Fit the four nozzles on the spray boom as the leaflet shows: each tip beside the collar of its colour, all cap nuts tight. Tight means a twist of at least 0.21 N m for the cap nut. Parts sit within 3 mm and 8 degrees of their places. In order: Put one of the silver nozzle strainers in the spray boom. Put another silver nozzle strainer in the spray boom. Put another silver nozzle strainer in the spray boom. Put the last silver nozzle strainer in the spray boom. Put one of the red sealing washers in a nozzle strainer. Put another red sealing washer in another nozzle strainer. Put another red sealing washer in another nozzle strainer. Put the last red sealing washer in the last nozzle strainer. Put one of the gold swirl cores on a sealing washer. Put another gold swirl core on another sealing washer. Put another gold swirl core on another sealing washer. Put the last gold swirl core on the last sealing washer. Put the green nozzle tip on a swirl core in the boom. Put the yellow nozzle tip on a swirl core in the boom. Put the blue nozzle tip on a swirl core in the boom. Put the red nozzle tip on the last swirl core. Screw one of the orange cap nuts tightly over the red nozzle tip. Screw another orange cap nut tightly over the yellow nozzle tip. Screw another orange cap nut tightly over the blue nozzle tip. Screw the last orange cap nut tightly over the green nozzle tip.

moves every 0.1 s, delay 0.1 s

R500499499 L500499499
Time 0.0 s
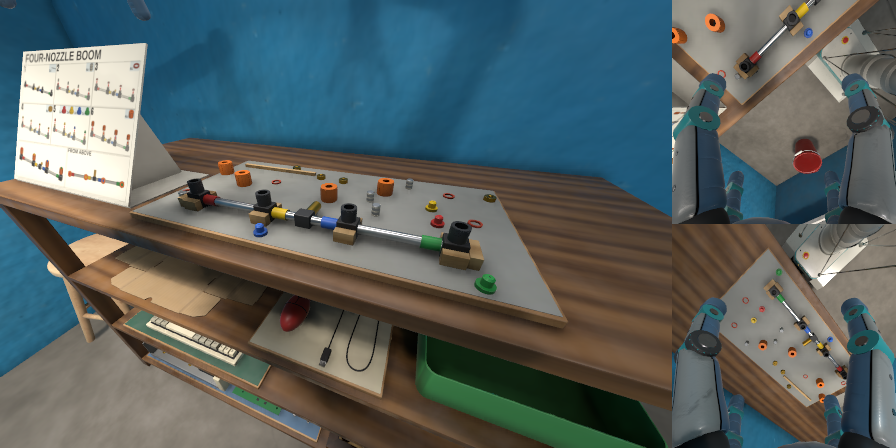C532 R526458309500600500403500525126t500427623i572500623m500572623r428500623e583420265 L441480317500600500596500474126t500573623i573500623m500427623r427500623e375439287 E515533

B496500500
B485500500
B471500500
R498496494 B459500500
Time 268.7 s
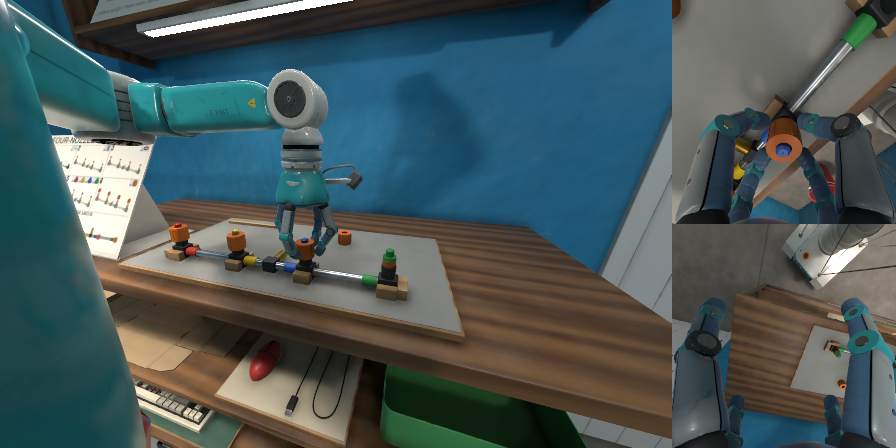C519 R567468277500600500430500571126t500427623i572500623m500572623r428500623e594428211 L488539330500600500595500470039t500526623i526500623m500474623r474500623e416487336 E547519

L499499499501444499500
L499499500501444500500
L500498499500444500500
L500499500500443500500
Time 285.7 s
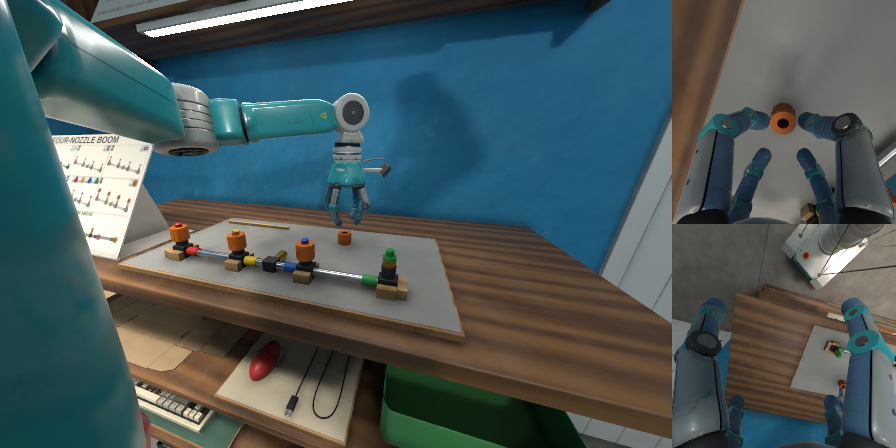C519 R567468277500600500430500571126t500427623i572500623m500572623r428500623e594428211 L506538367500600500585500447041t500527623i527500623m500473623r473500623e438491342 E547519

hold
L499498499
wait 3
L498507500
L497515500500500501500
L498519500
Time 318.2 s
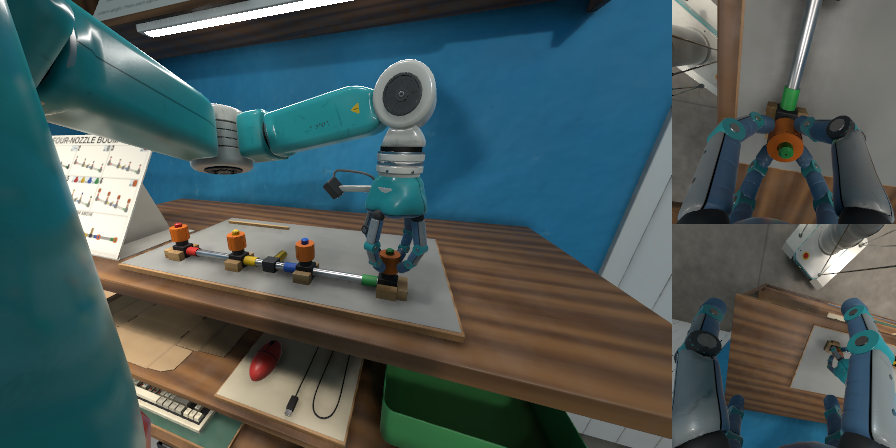C519 R567468277500600500430500571126t500427623i572500623m500572623r428500623e594428211 L522540320500600500435500576028t500521623i520500624m500480623r479500623e453498341 E547519

L500499499500542500500t500495498i493500497m500506497r507500497
L499500500500546500500t500486494i481500490m500517491r518500491
L499500500500546500500t500483492i476500486m500522487r523500487
L500499500500547500500
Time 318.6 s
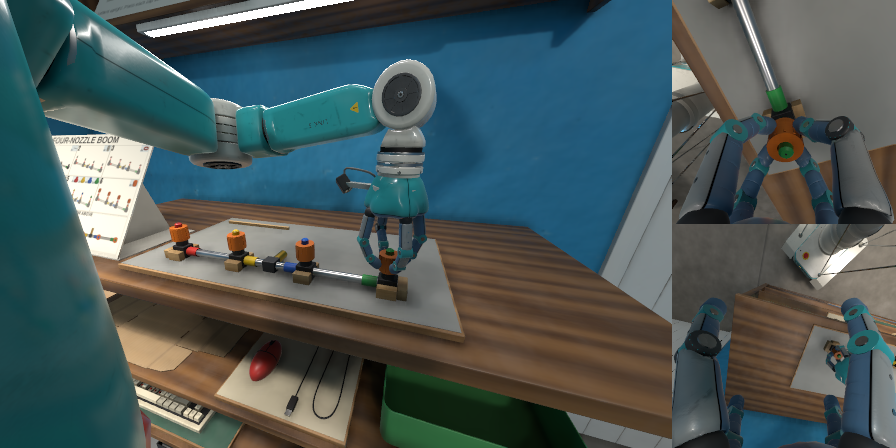C519 R567468277500600500430500571126t500427623i572500623m500572623r428500623e594428211 L522540320500600500490500599025t500520623i519500623m500482623r481500623e453496341 E547519

L500499500499547500500
L500499500499547500500
L500499499500547500500
L499500499500546500500
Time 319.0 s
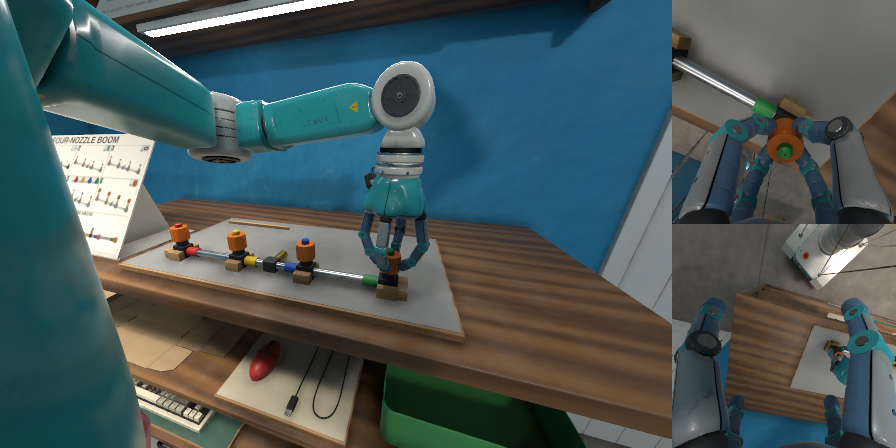C519 R567468277500600500430500571126t500427623i572500623m500572623r428500623e594428211 L522540320500600500556500583024t500520623i519500623m500482622r481500623e453494342 E547519

L499500499500546500500t500484492i476500486m500522487r523500487
L500500499500547500500t500482491i473500483m500525485r526500485
L500500499499547501500t500480489i471500480m500528482r528500482
L500500499499547501500t500479488i469500479m500529481r529500481
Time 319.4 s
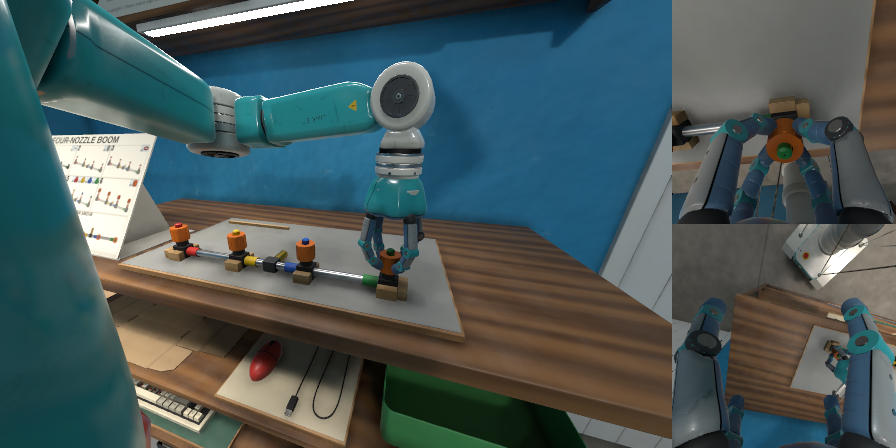C519 R567468277500600500430500571126t500427623i572500623m500572623r428500623e594428211 L522540320500600500596499528024t500520623i518500623m500482622r481500622e452492342 E547519

L500500499500547500500
L500500498500547500500i470499480r529499481
L499500498499547501500
L499499498499542501500
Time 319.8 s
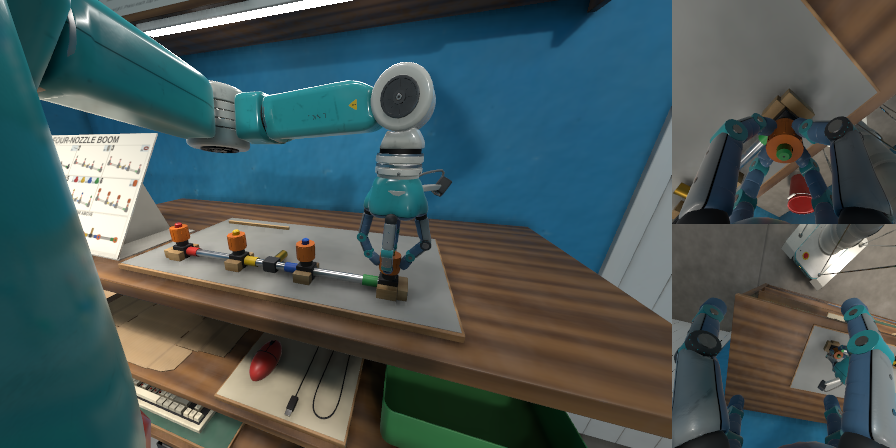C519 R567468277500600500430500571126t500427623i572500623m500572623r428500623e594428211 L522540320500600500592500460023t500519622i518500623m500482622r481500622e453490342 E547519

L499499499500535500500
L499500499500531500500
L499500498500531500500
L499499498499531501500
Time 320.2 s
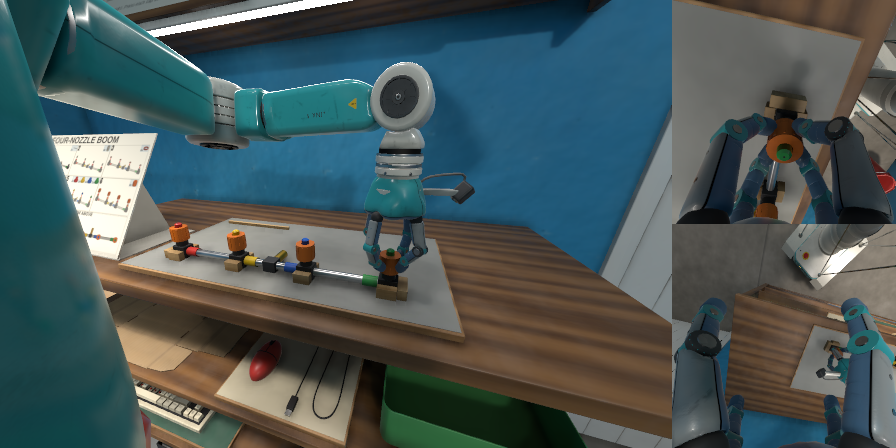C519 R567468277500600500430500571126t500427623i572500623m500572623r428500623e594428211 L522540320500600500560500420023t500519622i518500623m500482622r481500622e452488343 E547519

L499500499499530501500
L499500499500525500500i470499480r529499481
L499498499500494500500i470499480r529499481
Li470499481r529499482
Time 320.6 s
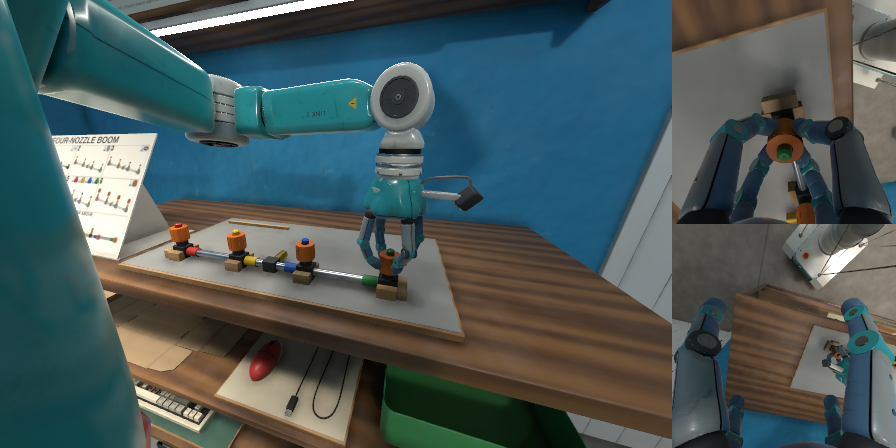C519 R567468277500600500430500571126t500427623i572500623m500572623r428500623e594428211 L522540320501600500528500404024t500519622i518500623m500482622r481500622e452487343 E547519

Li470498480r529498481
Li470498480r529498481
Li470498480r529498481
L499499499500502500500i470498480r529498481
L500499500500513500500i470498480r529498481
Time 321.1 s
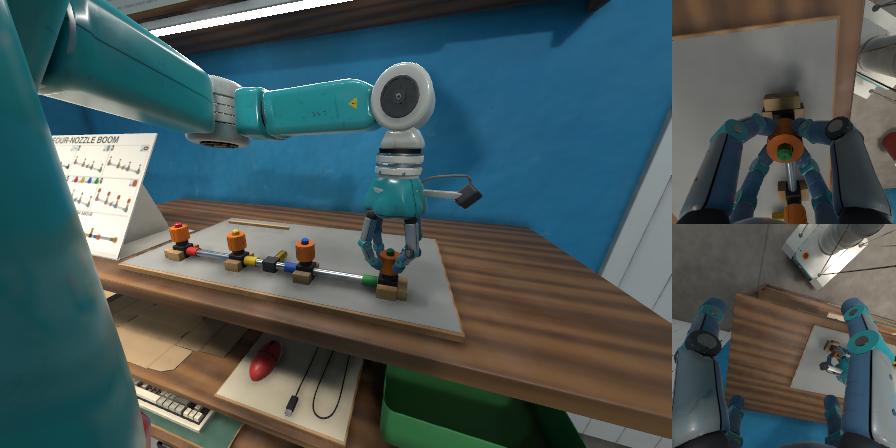C519 R567468277500600500430500571126t500427623i572500623m500572623r428500623e594428211 L522540320500600500539500408023t500519622i518500623m500482622r481500622e452488343 E547519

L500500500500521500500i470498480r529498481
L500499500500515500500t500483491i474498484m501525485r525498485
L500499500500506500500t500481489i471498481m501528482r528498482
Lt500479488i470498480m501529481r529498481
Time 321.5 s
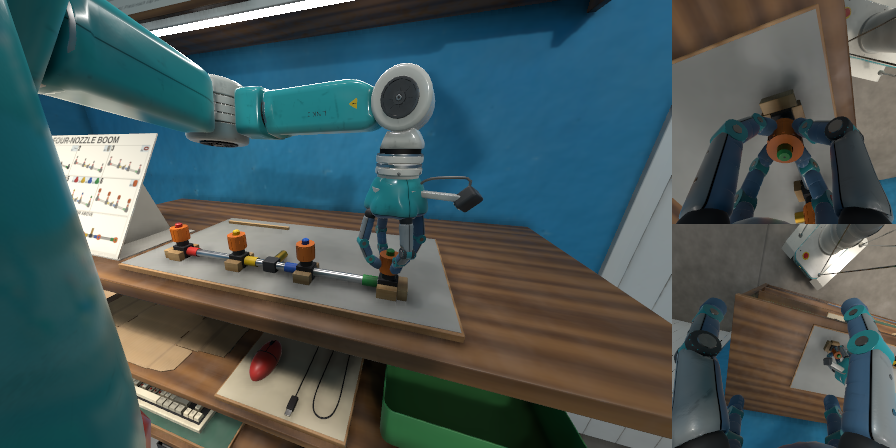C519 R567468277500600500430500571126t500427623i572500623m500572623r428500623e594428211 L522540320500600500520500402024t500520622i518500623m500482622r481500622e453487343 E547519

Li470498480m501529481r529498481
Lt500485492i478498487m501521488r522498488
Lt500496498i493499497m500507497r507499497
Lt500501500i501500500m500499500r499500500
Lt500502500i502500500m500498500r498500500
Lt500503500i503500500m500497500r497500500
Lt500504500i505500500m500495500r496500500
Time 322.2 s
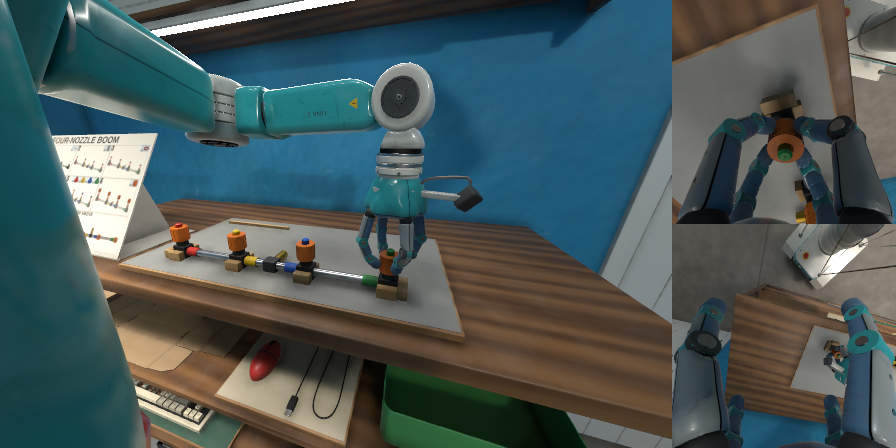C519 R567468277500600500430500571126t500427623i572500623m500572623r428500623e594428211 L522540320500600500519500402028t500522623i520500623m500480623r479500623e453487343 E547519

Lt500514500i515500500m500485500r486500500
L499499499i515500500m500484500r486500500
hold
Lt500504500
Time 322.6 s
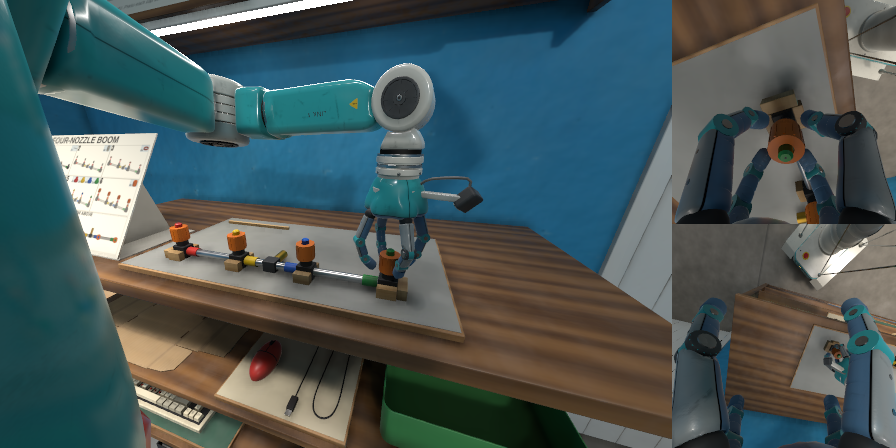C519 R567468277500600500430500571126t500427623i572500623m500572623r428500623e594428211 L522540320500600500519500402049t500533623i530500623m500470623r469500623e453487343 E547519

hold
hold
L499496499
L499488499
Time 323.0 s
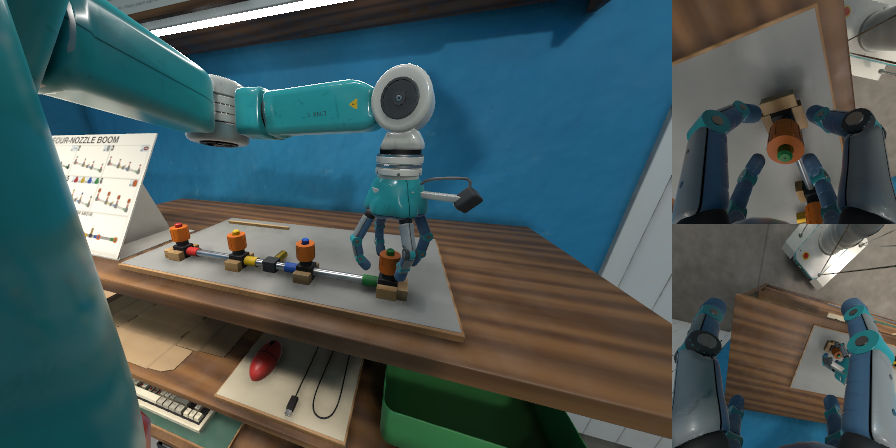C519 R567468277500600500430500571126t500427623i572500623m500572623r428500623e594428211 L522540320500600500519500402060t500536623i536500623m500463623r463500623e453487343 E547519

L500477500
L500465500
L499457499
L499453498
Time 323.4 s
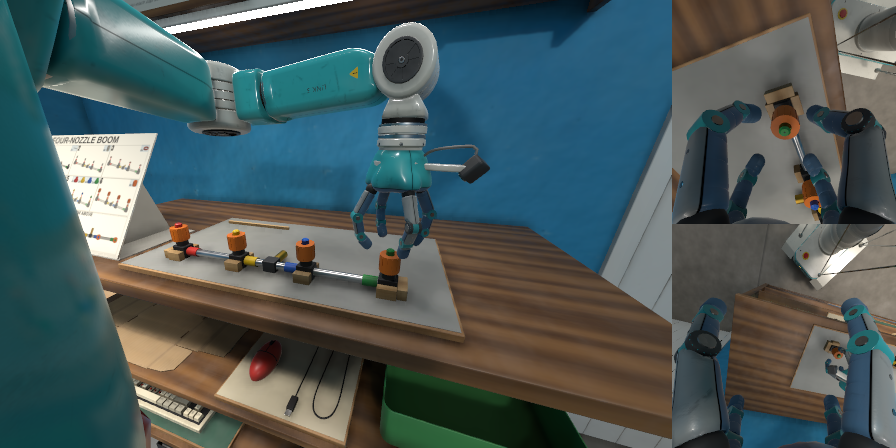C519 R567468277500600500430500571126t500427623i572500623m500572623r428500623e594428211 L522529320500600500519500402060t500537623i536500623m500463623r463500623e453483343 E547519

L498456498
L497463498
L497473498
L499485499
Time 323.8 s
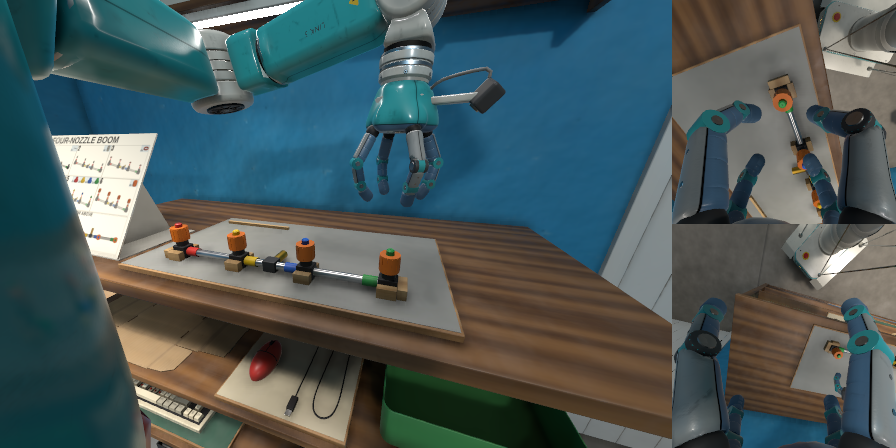C519 R567468277500600500430500571126t500427623i572500623m500572623r428500623e594428211 L521513320500600500518500402060t500537623i536500623m500463623r463500623e454474344 E547519

hold
L500498499
hold
L499499499
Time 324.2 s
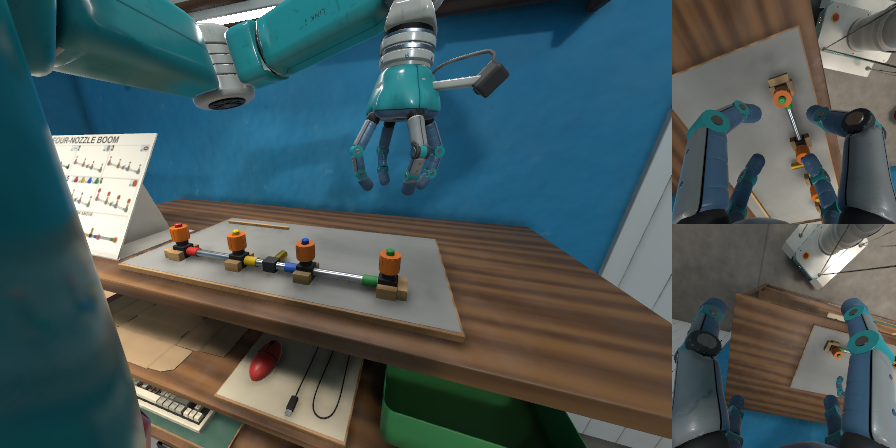C519 R567468277500600500430500571126t500427623i572500623m500572623r428500623e594428211 L521510320500600500519500402060t500537623i536500623m500463623r463500623e454472344 E547519

hold
hold
hold
hold
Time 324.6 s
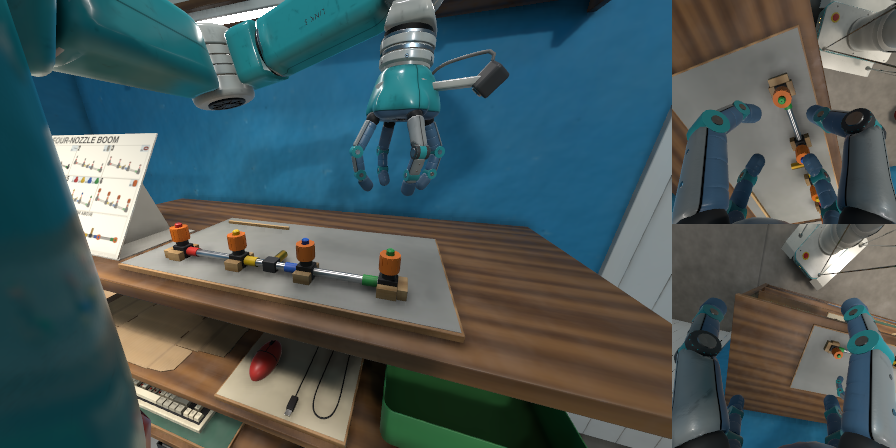C519 R567468277500600500430500571126t500427623i572500623m500572623r428500623e594428211 L521510320500600500518500402060t500537623i536500623m500463623r463500623e454472344 E547519

hold
hold
hold
hold
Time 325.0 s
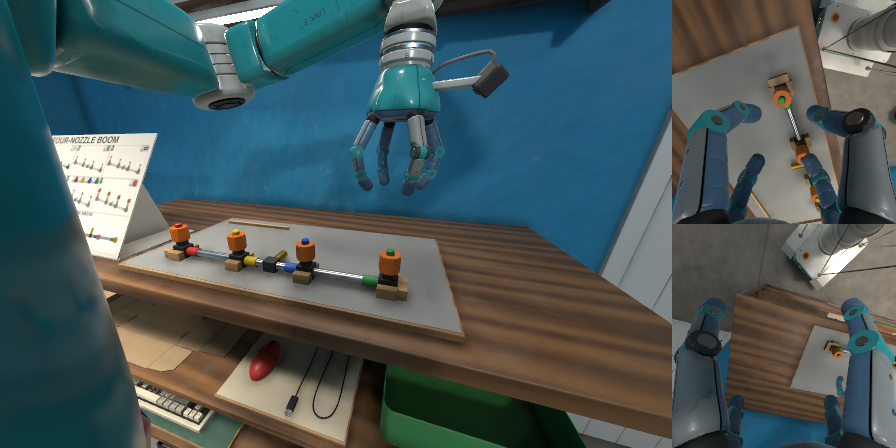C519 R567468277500600500430500571126t500427623i572500623m500572623r428500623e594428211 L521510320500600500518500402060t500537623i536500623m500463623r463500623e454472344 E547519

done
